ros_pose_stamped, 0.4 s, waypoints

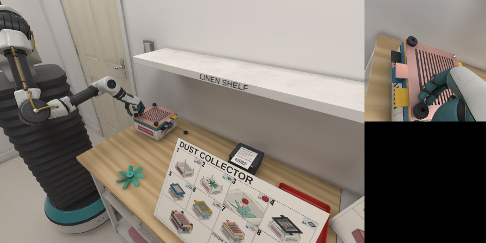R 369 -370 118, 0 1 -100, 95 -31 0, 31, tips 15 24 124, 23 70 125, 6 70 125, -10 40 64, -22 39 59. Base. Camera -13 -1216 647, 55 63 -55, 75 -66 -1
pose: {position: {x: 0.3685, y: -0.3700, z: 0.1182}, orientation: {x: -0.809, y: -0.588, z: -0.003, w: 0.002}}
gripper: {position: 0.0309}
thumb: {thumb_x: 0.0153, thumb_y: 0.0240, thumb_z: 0.1240}
index: {index_x: 0.0234, index_y: 0.0698, index_z: 0.1251}
middle: {middle_x: 0.0064, middle_y: 0.0699, middle_z: 0.1252}
ring: {ring_x: -0.0096, ring_y: 0.0404, ring_z: 0.0644}
little: {little_x: -0.0217, little_y: 0.0389, little_z: 0.0592}
base: {forward: 0.0000, left: 0.0000, turn_left: 0.000}

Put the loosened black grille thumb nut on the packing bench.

pose: {position: {x: 0.3700, y: -0.3682, z: 0.1173}, orientation: {x: -0.981, y: -0.194, z: 0.004, w: -0.001}}
gripper: {position: 0.0223}
thumb: {thumb_x: 0.0153, thumb_y: 0.0280, thumb_z: 0.1240}
index: {index_x: 0.0234, index_y: 0.0658, index_z: 0.1251}
middle: {middle_x: 0.0064, middle_y: 0.0640, middle_z: 0.1252}
ring: {ring_x: -0.0096, ring_y: 0.0405, ring_z: 0.0656}
little: {little_x: -0.0216, little_y: 0.0390, little_z: 0.0592}
